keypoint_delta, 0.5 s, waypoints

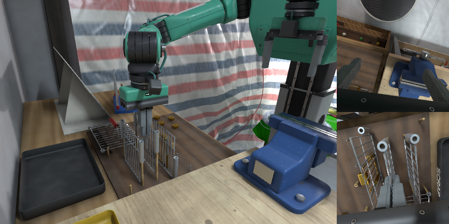R -55 264 502, 0 100 0, -86 0 -51, 2. L 313 105 567, 0 100 0, 59 0 -81, 110. Base. Camera 387, 1 39 92, 100 -2 0

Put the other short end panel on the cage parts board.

R500512500496500498503500503 L500500500 B500500500
